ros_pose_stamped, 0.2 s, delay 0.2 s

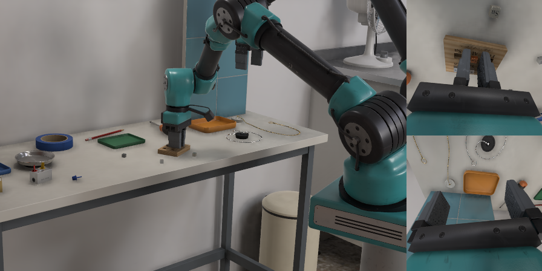R 636 -337 242, 0 0 -100, 0 100 0, 94. L 702 -22 29, -1 0 -100, -15 99 0, 16. Camera -407 1624 622, 50 -82 -27, -85 -53 4
right_pose: {position: {x: 0.6357, y: -0.3368, z: 0.2416}, orientation: {x: 0.000, y: 1.000, z: 0.000, w: 0.000}}
right_gripper: {position: 0.0940}
left_pose: {position: {x: 0.7023, y: -0.0222, z: 0.0290}, orientation: {x: 0.075, y: -0.997, z: -0.001, w: 0.003}}
left_gripper: {position: 0.0159}

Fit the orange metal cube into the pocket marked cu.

left_pose: {position: {x: 0.7019, y: -0.0228, z: 0.0276}, orientation: {x: 0.074, y: -0.997, z: 0.000, w: 0.003}}
left_gripper: {position: 0.0000}
